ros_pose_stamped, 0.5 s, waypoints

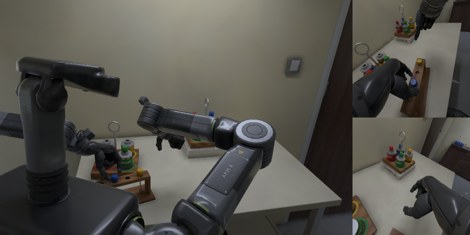R 544 -37 168, 26 29 -92, 75 -66 0, 29, tips 15 16 124, 15 78 126, 6 44 74, -10 40 66, -22 39 59. L 379 95 122, -9 -42 -90, -98 20 0, 23, tips 15 -20 124, 15 -72 125, 6 -44 74, -10 -40 66, -22 -39 60. Base. Camera -221 -315 649, 87 28 -41, 32 -95 3
right_pose: {position: {x: 0.5439, y: -0.0369, z: 0.1679}, orientation: {x: -0.894, y: -0.403, z: -0.181, w: 0.079}}
right_gripper: {position: 0.0294}
right_thumb: {thumb_x: 0.0149, thumb_y: 0.0164, thumb_z: 0.1242}
right_index: {index_x: 0.0152, index_y: 0.0777, index_z: 0.1257}
right_middle: {middle_x: 0.0064, middle_y: 0.0440, middle_z: 0.0740}
right_ring: {ring_x: -0.0101, ring_y: 0.0401, ring_z: 0.0657}
right_little: {little_x: -0.0216, little_y: 0.0394, little_z: 0.0591}
left_pose: {position: {x: 0.3788, y: 0.0953, z: 0.1219}, orientation: {x: 0.616, y: -0.757, z: 0.138, w: 0.169}}
left_gripper: {position: 0.0228}
left_thumb: {thumb_x: 0.0151, thumb_y: -0.0202, thumb_z: 0.1245}
left_index: {index_x: 0.0149, index_y: -0.0720, index_z: 0.1252}
left_middle: {middle_x: 0.0063, middle_y: -0.0439, middle_z: 0.0738}
left_ring: {ring_x: -0.0099, ring_y: -0.0403, ring_z: 0.0658}
left_little: {little_x: -0.0216, little_y: -0.0392, little_z: 0.0597}
base: {forward: 0.0000, left: 0.0000, turn_left: 0.000}

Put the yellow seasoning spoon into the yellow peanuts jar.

right_pose: {position: {x: 0.5438, y: -0.0369, z: 0.1679}, orientation: {x: -0.894, y: -0.403, z: -0.181, w: 0.079}}
right_gripper: {position: 0.0296}
right_thumb: {thumb_x: 0.0146, thumb_y: 0.0159, thumb_z: 0.1243}
right_middle: {middle_x: 0.0065, middle_y: 0.0440, middle_z: 0.0741}
right_ring: {ring_x: -0.0101, ring_y: 0.0402, ring_z: 0.0658}
right_little: {little_x: -0.0215, little_y: 0.0394, little_z: 0.0583}
left_pose: {position: {x: 0.3788, y: 0.0958, z: 0.1082}, orientation: {x: 0.616, y: -0.757, z: 0.138, w: 0.169}}
left_gripper: {position: 0.0110}
left_thumb: {thumb_x: 0.0152, thumb_y: -0.0287, thumb_z: 0.1245}
left_index: {index_x: 0.0151, index_y: -0.0631, index_z: 0.1254}
left_middle: {middle_x: 0.0063, middle_y: -0.0437, middle_z: 0.0735}
left_ring: {ring_x: -0.0099, ring_y: -0.0403, ring_z: 0.0659}
left_little: {little_x: -0.0214, little_y: -0.0393, little_z: 0.0597}
base: {forward: 0.0000, left: -0.0001, turn_left: 0.000}
